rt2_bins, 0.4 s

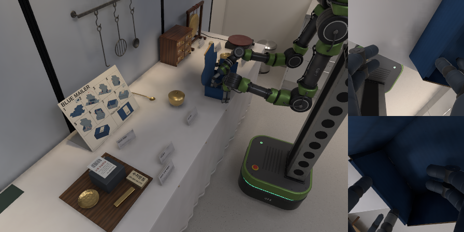R 543 29 69, 16 26 -95, -46 -83 -31, 76, tips 0 -58 138, 12 35 137, -12 35 137. L 476 127 76, 13 -25 -96, 42 -86 29, 83, tips 0 53 145, 12 -47 146, -12 -47 146. Base. Camera 264 1371 1006, 30 -68 -67, -91 -41 1

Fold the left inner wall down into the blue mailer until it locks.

0 127 119 170 128 126 129 153 128 132 125 128 126 127 128 126 127 128 128 128 128 128 128 120 128 126 128 128 128 128 128 128 128 128 128 128
